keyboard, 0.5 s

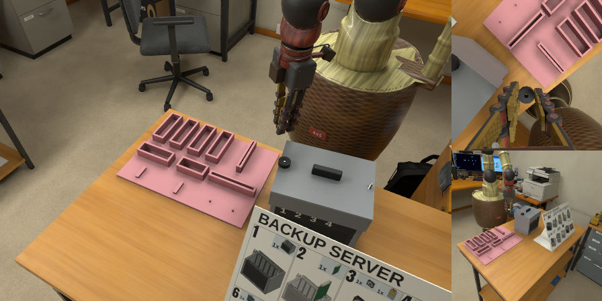R 145 535 610, -1 100 0, -40 0 92, 24. Camera 737, 1 72 69, 100 -2 0

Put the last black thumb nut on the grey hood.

> d32 r29 s17 q20 x24
